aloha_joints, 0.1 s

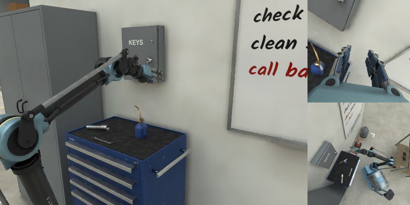R joints -52 -14 70 -14 17 -4, 669 487 410, 64 70 -30, 76 -57 30, 55. Camera 483 -720 577, 14 96 -25, 99 -15 -1
[-0.905, -0.249, 1.226, -0.248, 0.305, -0.072, 0.46]

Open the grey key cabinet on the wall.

[-0.983, -0.201, 1.197, -0.418, 0.312, -0.172, 0.46]
